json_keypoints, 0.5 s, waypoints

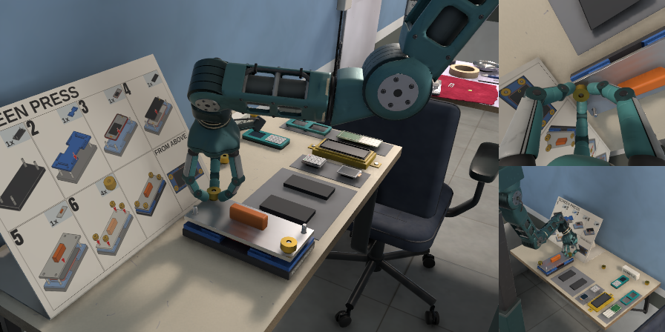R 502 -60 902, 1 1 -100, -19 98 1, 22, tips 0 -20 151, 16 9 151, -16 9 152. Base. Camera 312 689 1392, 14 -86 -49, -98 -18 3
{"arm": {"points": [500.9, -61.1, 1021.7, 505.8, -80.3, 901.5, 497.8, -39.4, 901.9], "thumb": [0.0, -20.4, 151.4], "index": [15.9, 9.2, 151.0], "middle": [-16.0, 9.3, 151.7]}, "base": [0.0, 0.0, 0.000]}

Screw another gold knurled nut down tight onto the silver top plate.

{"arm": {"points": [500.9, -60.6, 1022.7, 490.4, -67.8, 902.6, 513.5, -53.4, 902.9], "thumb": [0.0, -13.4, 148.0], "index": [8.9, 5.3, 147.6], "middle": [-7.3, 4.0, 147.6]}}
